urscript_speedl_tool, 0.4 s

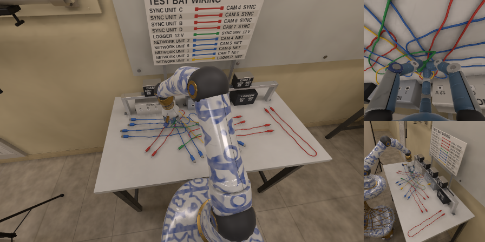R -40 654 547, 17 98 14, -76 4 65, 6, tips 0 -12 145, 9 8 142, -4 9 143. Base. Head -8 50. Camera 1524, 0 77 64, 100 0 0

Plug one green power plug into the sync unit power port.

speedl(in_tool([-0.022, 0.025, 0.006, -0.26, -0.09, -1.16]), a=5)
rq_move(255)
set_thumb([0.000, 0.000, 0.000])
set_index([0.000, 0.000, 0.000])
set_middle([-0.003, -0.001, 0.003])
set_base([0.000, 0.000, 0.000])
set_head([0.00, 0.00])
